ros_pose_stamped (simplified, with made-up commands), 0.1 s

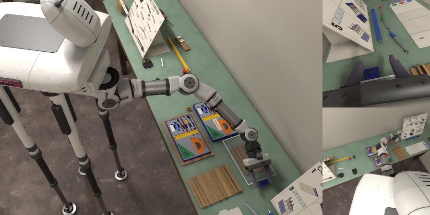R 973 -136 835, 41 -71 -57, -86 -51 0, 62. Base. Camera 668 -857 2186, -13 61 -78, 98 20 -1
pose: {position: {x: 0.9734, y: -0.1355, z: 0.8349}, orientation: {x: 0.771, y: -0.439, z: 0.400, w: 0.231}}
gripper: {position: 0.0624}
base: {forward: 0.0000, left: 0.0000, turn_left: 0.000}

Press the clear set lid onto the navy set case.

pose: {position: {x: 0.9780, y: -0.1285, z: 0.8309}, orientation: {x: 0.773, y: -0.436, z: 0.401, w: 0.229}}
